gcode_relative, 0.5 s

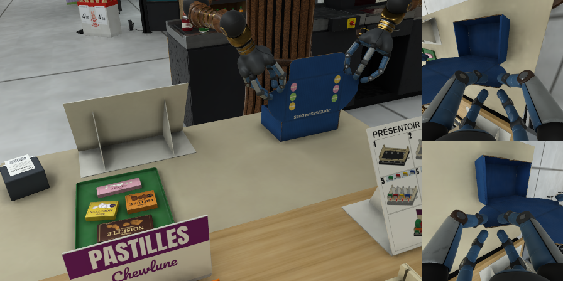R 788 41 227, -26 43 -86, 30 89 35, 38, tips 0 -29 179, 29 0 179, 0 28 179, -28 0 179. L 599 345 226, 27 -42 -87, -93 12 -35, 37, tips 0 28 179, 28 0 179, 0 -28 179, -29 0 179. Base. Camera 2055 139 735, -85 -22 -49, -23 97 -5

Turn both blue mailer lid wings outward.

T1 G91 G1 X-8.8 Y10.5 Z-22.2 A0.3 B0.0 C-10.8 S28.1
T1 M100 (thumb) 0.0 4.3 0.0
T1 M100 (index) -5.7 0.0 -1.1
T1 M100 (middle) 0.0 -6.2 -1.1
T1 M100 (ring) 5.7 0.0 -1.1
T2 G91 G1 X6.2 Y-11.6 Z-22.7 A0.0 B0.1 C10.7 S13.0
T2 M100 (thumb) 0.0 -7.8 -3.5
T2 M100 (index) -10.9 0.0 -5.1
T2 M100 (middle) 0.0 11.2 -5.1
T2 M100 (ring) 10.3 0.0 -5.4
